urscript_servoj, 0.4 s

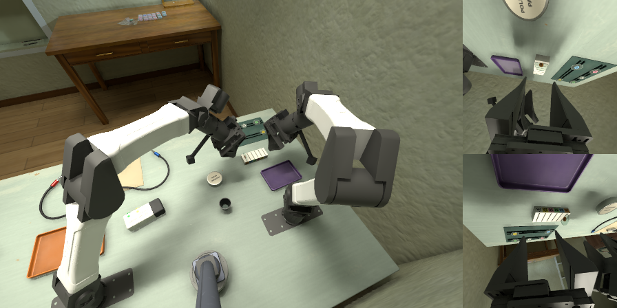R joints -26 -23 132 51 60 -45, 283 -344 92, 49 33 -81, -44 89 10, 55. L joints 58 38 63 44 70 -27, 313 -179 101, -1 -64 -77, 100 -2 1, 49. Camera -90 -27 638, 57 -22 -79, -36 -93 0
servoj([-0.4585, -0.3978, 2.3022, 0.8930, 1.0390, -0.7902]) # right
rq_move(69) # right
servoj([1.0113, 0.6672, 1.1075, 0.7612, 1.2211, -0.4721]) # left
rq_move(89) # left

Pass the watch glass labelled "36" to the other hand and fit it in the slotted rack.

servoj([0.9920, 0.5995, 1.1667, 0.7854, 1.2095, -0.4903]) # left
rq_move(91) # left
